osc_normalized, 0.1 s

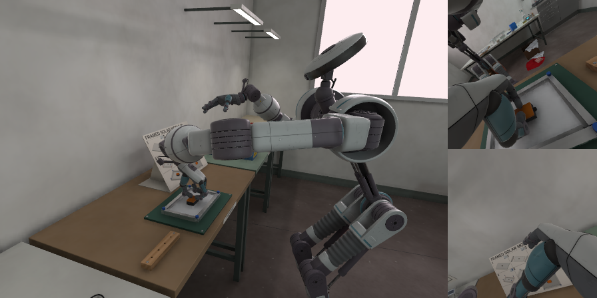R 606 -339 1166, 49 76 -43, 82 -57 -9, 119, tips 21 -14 152, 30 130 154, 6 130 155. L 670 80 833, 1 0 -100, 96 -27 1, 0, tips 25 -43 129, 27 -74 131, 9 -54 88. Camera 549 1076 1385, 0 -95 -30, -100 -1 4

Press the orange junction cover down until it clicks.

[0.001, 0.000, 0.000, 0.000, 0.000, 0.000, -1.00, 0.000, 0.000, 0.000, 0.000, 0.000, 0.000, 0.000, 0.000, 0.000, 0.001, 0.002, 0.078, 0.000, 0.000, 0.000, 0.61, -0.003, 0.040, 0.003, -0.004, -0.039, 0.003, 0.000, -0.004, 0.009]
